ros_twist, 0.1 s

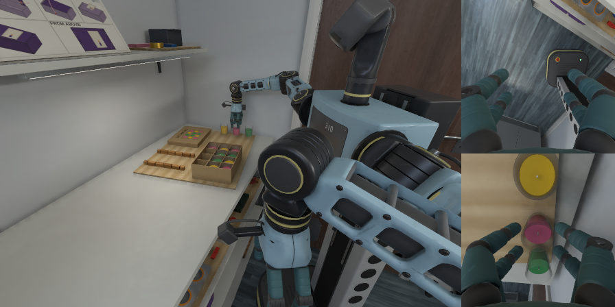R 286 -701 84, 0 0 -100, -33 -94 0, 43, tips 19 -30 131, 19 30 131, -19 30 131, -19 -30 131. L 331 329 209, 0 0 -100, 0 -100 0, 76, tips 19 46 131, 19 -46 131, -19 -46 131, -19 46 131. Base. Camera 423 534 555, -7 -87 -48, -100 8 1

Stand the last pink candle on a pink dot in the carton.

right_twist: {linear: {x: 0.000, y: 0.000, z: 0.000}, angular: {x: 0.00, y: 0.00, z: 0.00}}
right_gripper: {position: 0.032}
right_thumb: {thumb_x: 0.000, thumb_y: 0.000, thumb_z: 0.000}
right_index: {index_x: 0.000, index_y: 0.000, index_z: 0.000}
right_middle: {middle_x: 0.000, middle_y: 0.000, middle_z: 0.000}
right_ring: {ring_x: 0.000, ring_y: 0.000, ring_z: 0.000}
left_twist: {linear: {x: 0.000, y: 0.000, z: 0.000}, angular: {x: 0.00, y: 0.00, z: 0.00}}
left_gripper: {position: 0.076}
left_thumb: {thumb_x: 0.000, thumb_y: 0.000, thumb_z: 0.000}
left_index: {index_x: 0.000, index_y: 0.000, index_z: 0.000}
left_middle: {middle_x: 0.000, middle_y: 0.000, middle_z: 0.000}
left_ring: {ring_x: 0.000, ring_y: 0.000, ring_z: 0.000}
cmd_vel: {linear: {x: 0.000, y: 0.000}, angular: {z: 0.00}}
